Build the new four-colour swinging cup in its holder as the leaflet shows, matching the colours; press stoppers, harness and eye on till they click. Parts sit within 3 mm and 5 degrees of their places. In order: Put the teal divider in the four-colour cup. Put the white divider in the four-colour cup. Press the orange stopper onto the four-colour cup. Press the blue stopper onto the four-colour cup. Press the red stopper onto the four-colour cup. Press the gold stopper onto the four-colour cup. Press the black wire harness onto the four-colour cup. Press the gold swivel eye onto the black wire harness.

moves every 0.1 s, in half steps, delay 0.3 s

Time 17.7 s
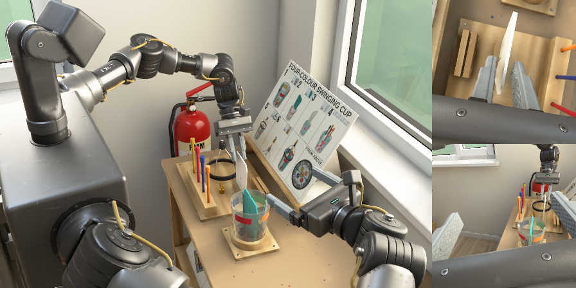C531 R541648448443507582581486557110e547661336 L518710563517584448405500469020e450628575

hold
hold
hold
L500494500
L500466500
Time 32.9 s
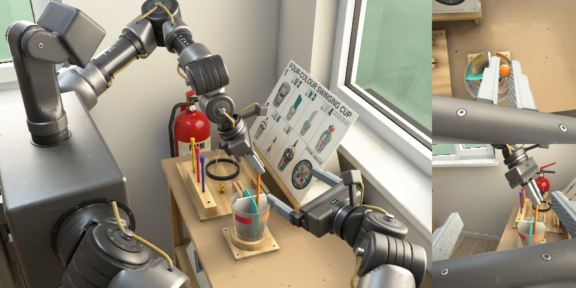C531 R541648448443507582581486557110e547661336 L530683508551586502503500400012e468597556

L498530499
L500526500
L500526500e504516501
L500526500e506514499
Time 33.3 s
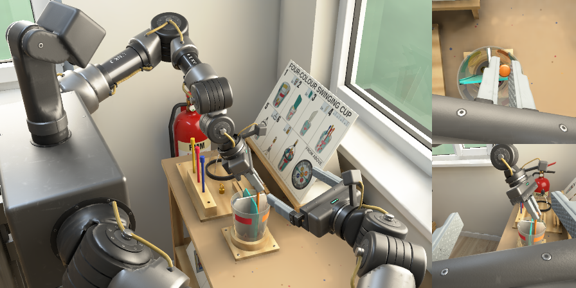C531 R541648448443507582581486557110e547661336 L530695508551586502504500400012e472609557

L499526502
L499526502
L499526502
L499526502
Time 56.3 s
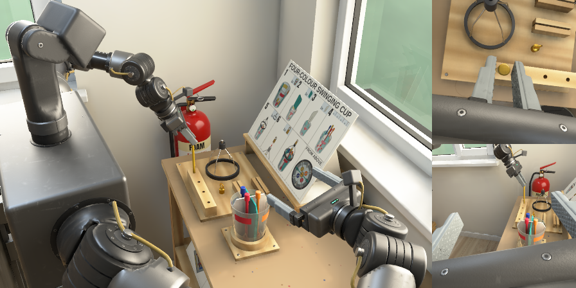C531 R541648448443507582581486557110e547661336 L483702579552584514525500403020e388628583

L500500500
L500500500500500500480
hold
hold
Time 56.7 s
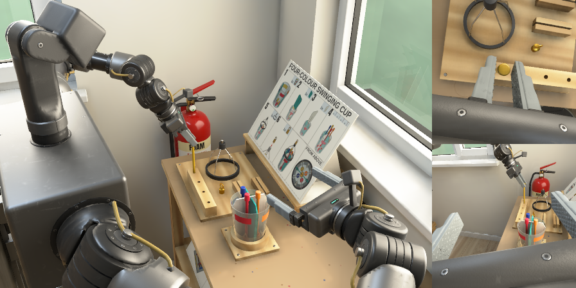C531 R541648448443507582581486557110e547661336 L483702579552584514525500403020e388628583

hold
L500494500
L500466500e498484499
L500432500
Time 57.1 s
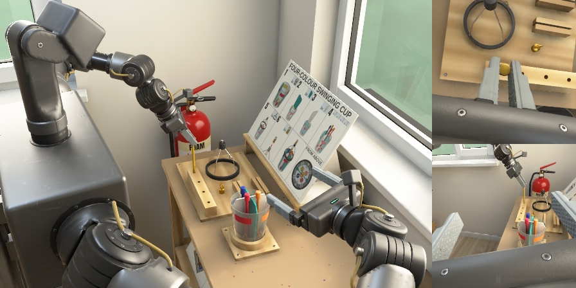C531 R541648448443507582581486557110e547661336 L483702579552584514525500403012e388628583

L500402500500502500500
L499386497499504502500
L501376498499506502500
L502374497499506502500
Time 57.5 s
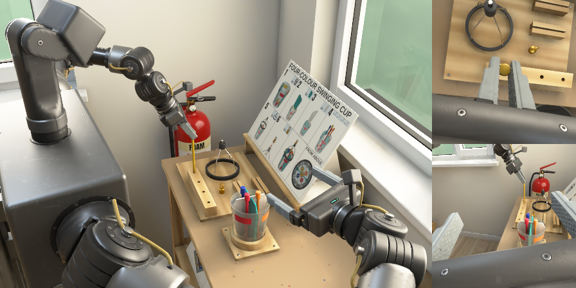C531 R541648449443507582581486557110e547660336 L483694579552584513525500403012e388625583

L509378489500506500500e519450496
L521384473500508500500
L537404448502508501500
L554428423500508500500
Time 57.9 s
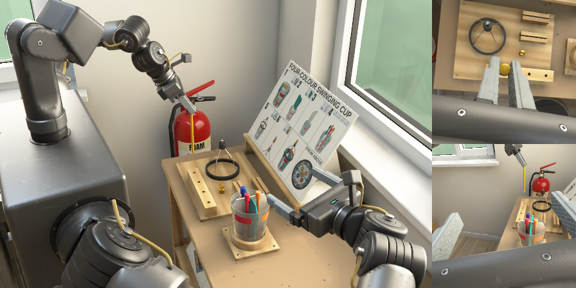C531 R541648448443507582581486557110e547660336 L483671578552584511521500402012e387620582

L565462406500508500500
L571486401500508500500e592442489
L572502399500508500500e599446484
L572504399500508500500e605450479
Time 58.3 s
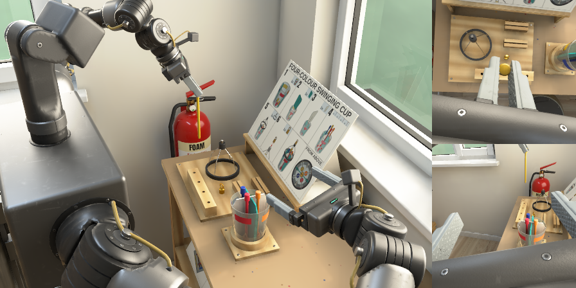C531 R541648448443507582581486557110e547661336 L491655568553584509516500401012e396609582

L572506396498508499500e610458472
L572506396498506499500
L570508395498506499500
L570506398500506500500
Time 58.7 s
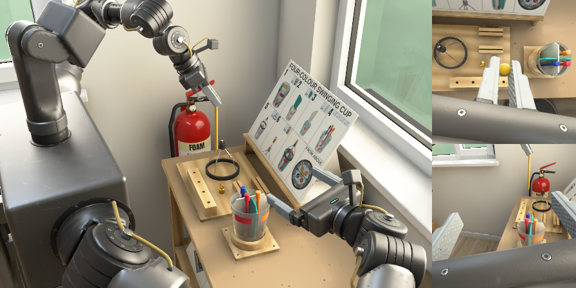C531 R541648449443507582581486557110e547661336 L504654549553585507511501401012e415598579

L569506400500508500500
L566506405e601476442
L551506423498506499500e577482450
L537502445
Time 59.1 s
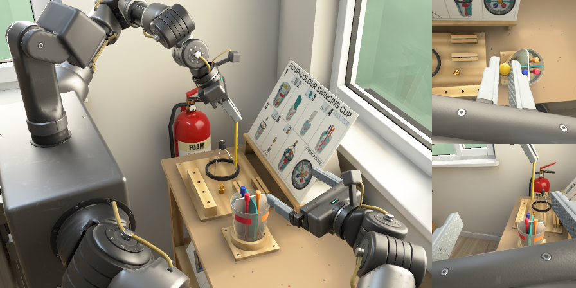C531 R541648448443507582581486557110e547661336 L518656529553585504507500400012e437591572

L519500472
hold
hold
L499500502
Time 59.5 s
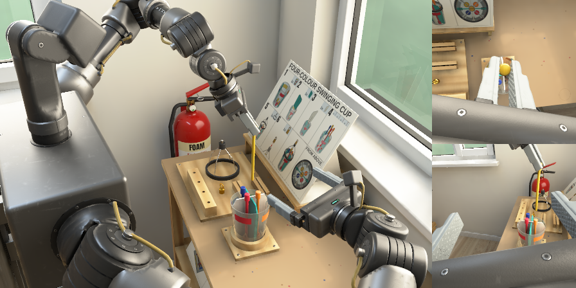C531 R541648448443507582581486557110e547661336 L527657515553585502504500400012e453588562

hold
L500518500
L500550500
L499584502
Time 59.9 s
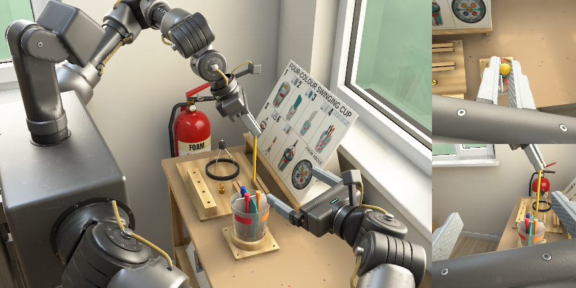C531 R541648449443507582581486557110e547661336 L528657515554584502504499400012e454588561

L499608502
L499618502
L498620499e531580508
L498604499e524568504
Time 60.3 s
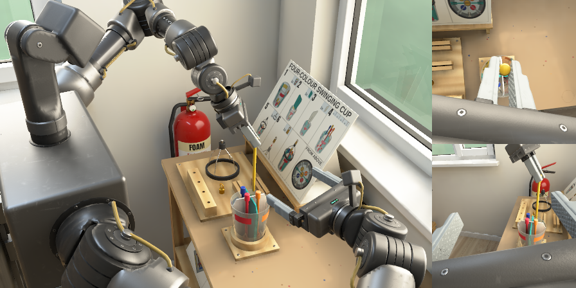C531 R541648448443507582581486557110e547661336 L528667515553584502504500400012e457593562

L498584499501500498500e516556506
L500560500e512548503
L499542502
L500530500
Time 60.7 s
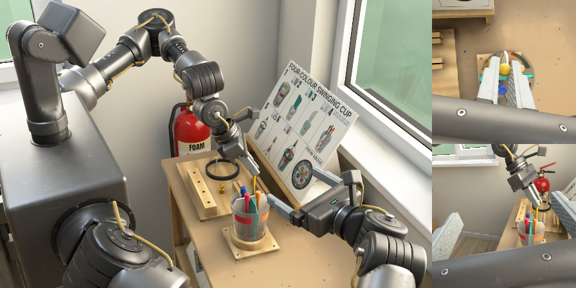C531 R541648448443507582581486557110e547661336 L528689515553584502504500400012e463608564

L498528499
L500526500
L498528499
L499528502
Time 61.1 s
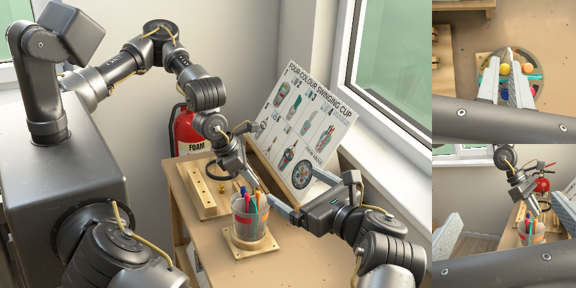C531 R541648448443507582581486557110e547661336 L528697515554584502504500400012e464615565

L499528502
L499528502
hold
L501520503
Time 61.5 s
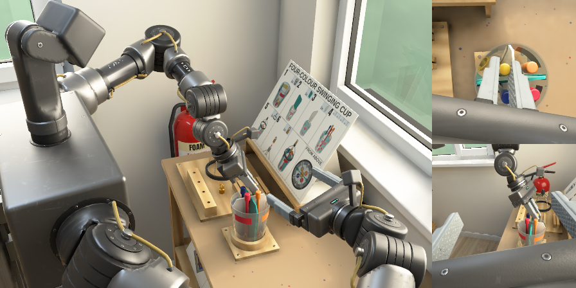C531 R541648448443507582581486557110e547661336 L528701515554584502504500400012e465619565

L501508503
L501502503
hold
hold
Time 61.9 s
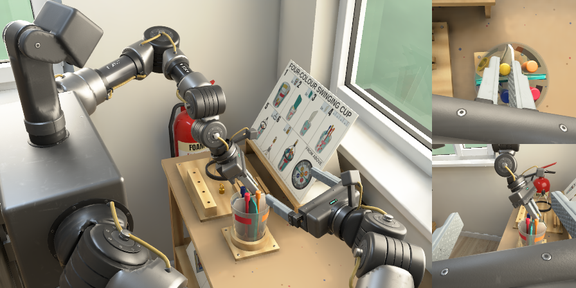C531 R540648448443507582581486557110e547661336 L528701515555583502504500400012e465620565

hold
L499500502501500503510
L499500502501500503508
hold
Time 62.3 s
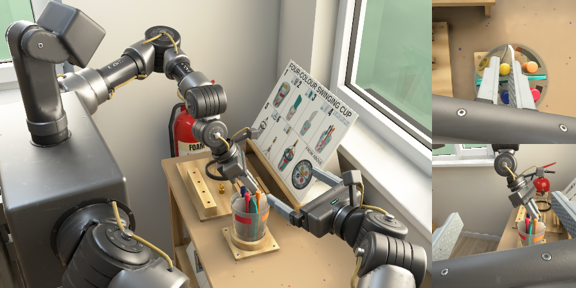C531 R541648448443507582581486557110e547661336 L528701515555584502504500400012e465620565

hold
hold
L500500500
L500484500
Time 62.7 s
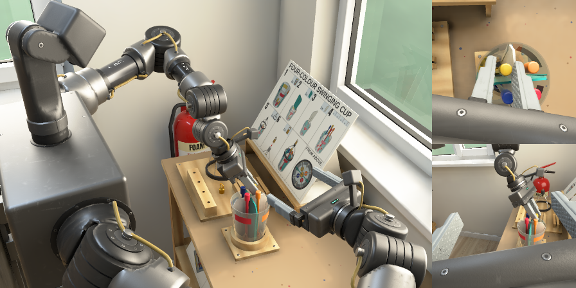C531 R541648448443507582581486557110e547661336 L528702515554584502504500400020e465620565

L500456500
L497434512500498500500
L487430534500494500500
L475452563501488498500e444464530
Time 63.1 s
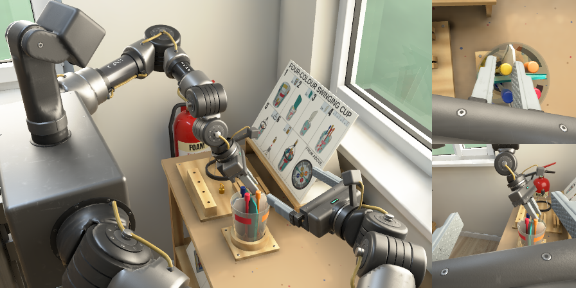C531 R541648448443507582581486557110e547661336 L528700515554584502504500400020e465619565

L467482593501484498500e424490545
L460510610501482498500e412514552
L458520616499480497500e404530554
L458522616499480497500e404530547
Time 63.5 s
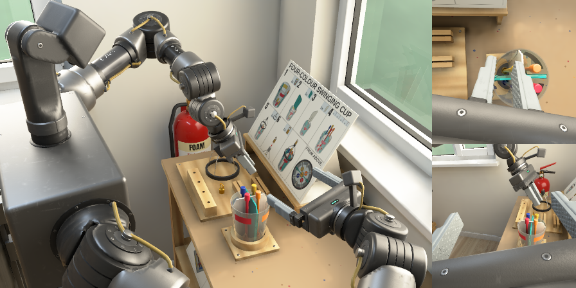C531 R541648448443507582581486557110e547661336 L525689523554584505509501400020e458610568

L458518616501480498500
L457518615501480498500
L458518614501478498500
L457520615501478498500
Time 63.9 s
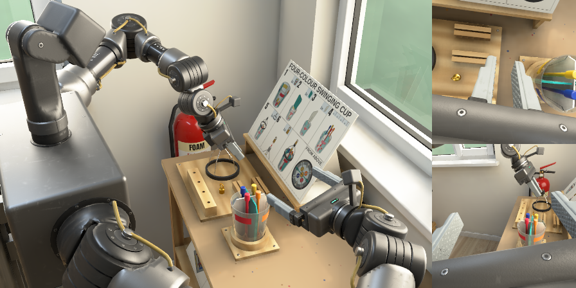C531 R541648449443507582581486557110e547661336 L517692545554583512522500402020e441614578

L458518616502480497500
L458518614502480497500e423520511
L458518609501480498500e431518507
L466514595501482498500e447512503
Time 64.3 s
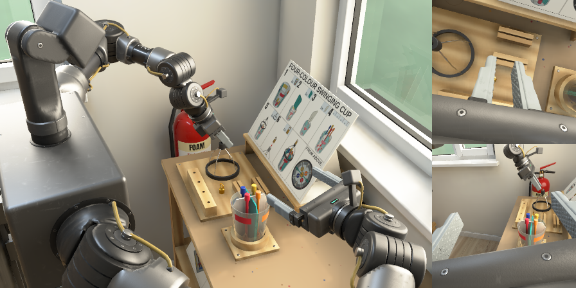C531 R541648448443507582581486557110e547661336 L509696567553583520535500406020e424620583

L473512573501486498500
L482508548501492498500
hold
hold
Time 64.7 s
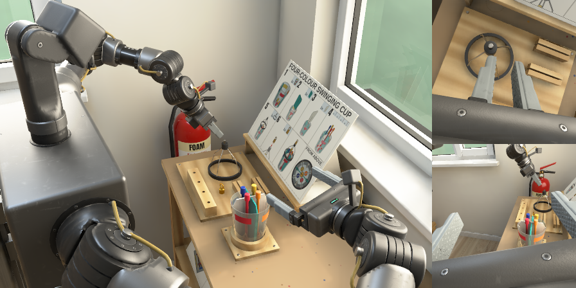C531 R541648448443507582581486557110e547661336 L502699587551582527546500411020e410624585

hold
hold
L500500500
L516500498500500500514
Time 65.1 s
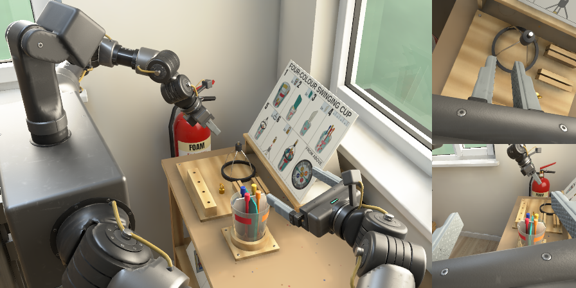C531 R541648448443507582581486557110e547661336 L500700591551581528548500412020e407625585

L543500497
L573504496
L593514494
L583530495
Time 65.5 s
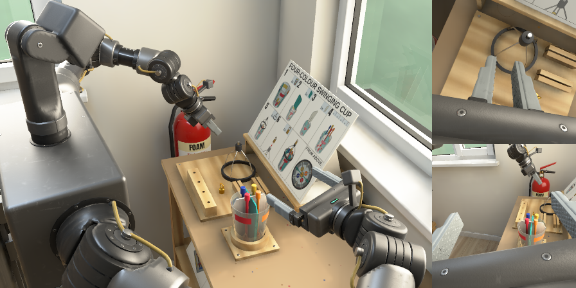C531 R540648449443507582581486557110e547661336 L502699591551581528548500412022e407625585

L549550499
L519556503e531522497
L504548505
L504538505
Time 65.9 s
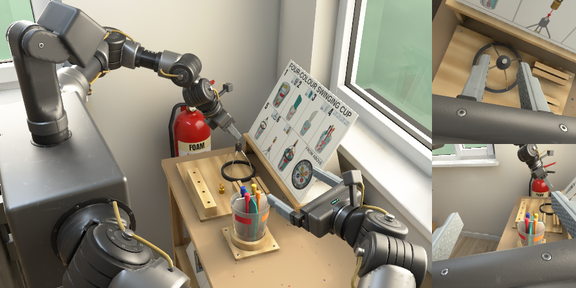C531 R541648448443507582581486557110e547661336 L517703590551582528548500412034e423625584

L507534504
L508528503
hold
hold
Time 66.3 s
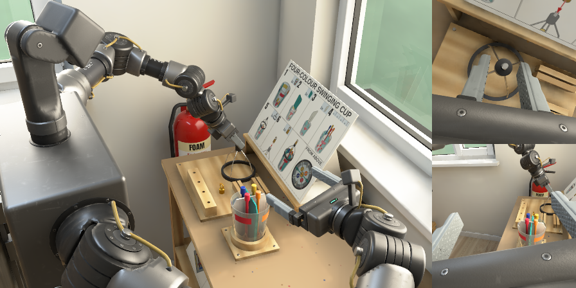C531 R540648449443507582581486557110e547661336 L519712591551581528548500412034e427629583

hold
hold
L500500500
L502500501500500500466
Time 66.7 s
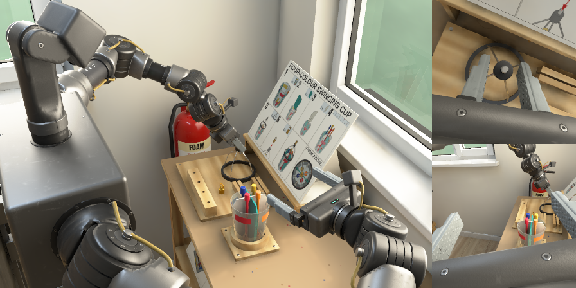C531 R541648448443507582581486557110e547661336 L520715591551581528548500412034e429631583

hold
L500500500
hold
hold
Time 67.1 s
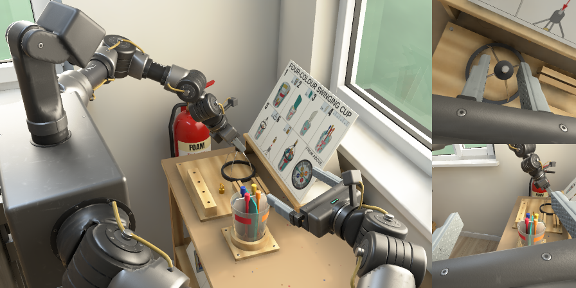C531 R541648448443507582581486557110e547661336 L520715591551581528548500412030e429631583

hold
L500482500
L500452500
L500418493
L501396481500498500500
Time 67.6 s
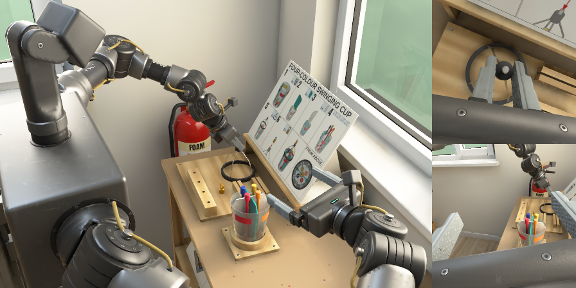C531 R541648448443507582581486557110e547661336 L520715591551581528548500412020e429631583

L501386469
L503382466500498500500e504436493
L505384460e509432489
L504388450500498500500e517430485
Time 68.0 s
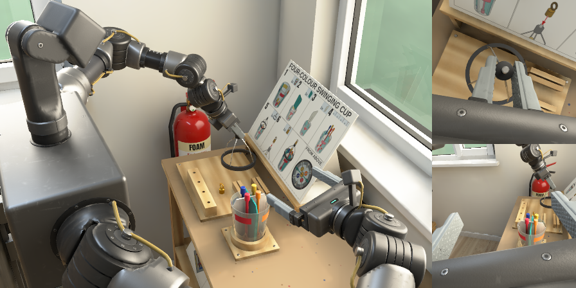C531 R541648449443507582581486557110e547661336 L520700589551581528549500413020e427625583

L504402436
L507416418
L507440399499498502500
L509462386e564430458
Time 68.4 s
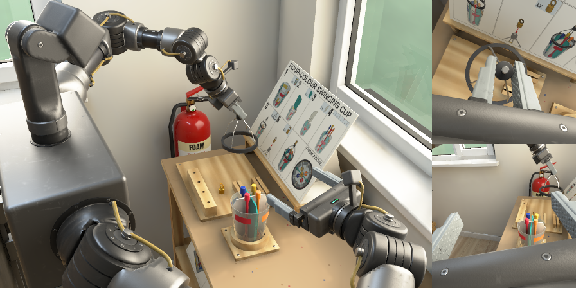C531 R541648449443507582581486557110e547661336 L520678581551581529550500413020e428613581

L511480380e573418445
L510490377502498501500e579418435
L507496377e583426426
L507498377e585430415
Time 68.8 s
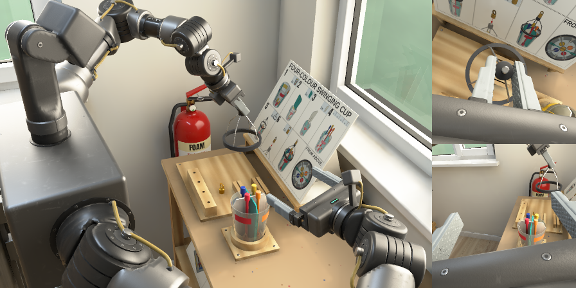C531 R541648449443507582581486557110e547661336 L522668562550581529551500414020e436602576

L507498377499498502500e584438410
L507500377e582442399
L508500380e576444390
L507504385500498500500e573454387
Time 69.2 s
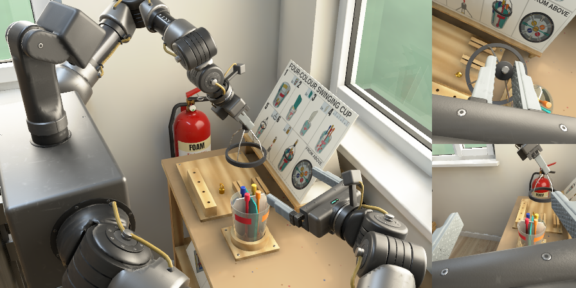C531 R541648448443507582581486557110e547661336 L523667539550581530551500414020e451587563

L506522405e568482406
L503546437
L502562472
L500562493
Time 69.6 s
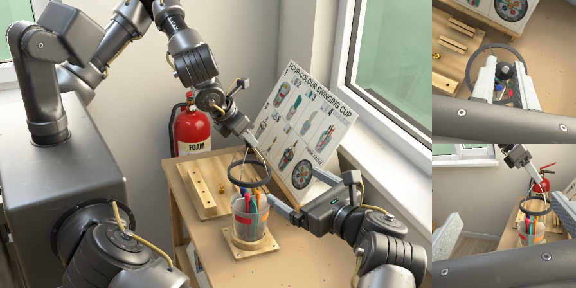C531 R541648448443507582581486557110e547661336 L525667517549581531553500415020e466577542

L499544502
L499520502
hold
hold
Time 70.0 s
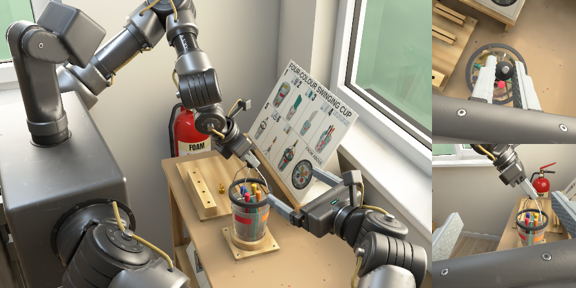C531 R541648449443507582581486557110e547661336 L525678511549581531553500415020e477582534

hold
hold
L502504501
L501508498500498500500
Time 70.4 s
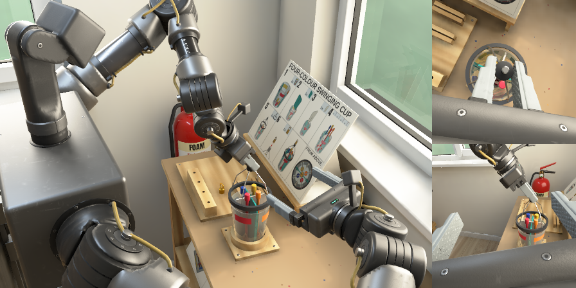C531 R541648448443507582581486557110e547661336 L525679511549581531553500415020e478584534

L499510497
L499512497500498500500
L500512500
L499514502
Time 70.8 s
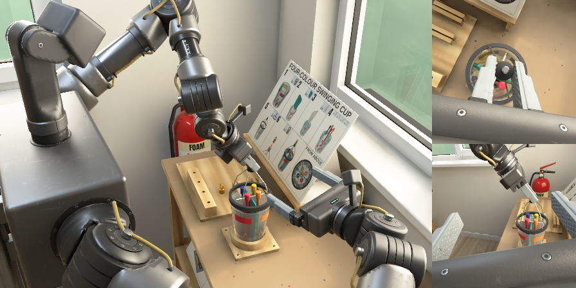C531 R541648449443507582581486557110e547661336 L525680511549581531553500415020e479584534

L499512502
L498512499
L498512499
L500512500
